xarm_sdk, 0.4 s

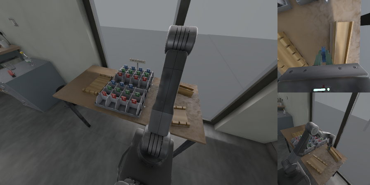R 635 -54 146, 0 0 -100, 99 -14 0, 10. Base. Head 19 46. Camera -92 26 691, 66 23 -72, 33 -95 0
arm.set_servo_cartesian([634.7, -54.1, 146.2, 179.8, 0.0, 82.0])
arm.set_gripper_position(80)
base.move(0.0, 0.0, 0.0)
head.move(19.0, 46.0)

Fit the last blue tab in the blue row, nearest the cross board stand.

arm.set_servo_cartesian([592.1, 34.7, 149.4, 179.9, -0.2, 84.8])
arm.set_gripper_position(2)
base.move(0.0, -0.1, 0.0)
